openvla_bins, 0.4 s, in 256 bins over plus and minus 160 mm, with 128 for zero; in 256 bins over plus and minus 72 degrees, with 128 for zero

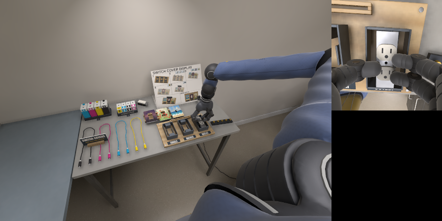R 242 66 965, 0 72 69, 96 -20 21, 13, tips 0 -19 159, 15 16 160, -15 16 160. Base. Head -32 43. Camera 1636, 0 -73 -69

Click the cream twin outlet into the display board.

128 131 129 128 128 128 10 128 130 129 128 126 128 128 127 129 128 128 128 128 128
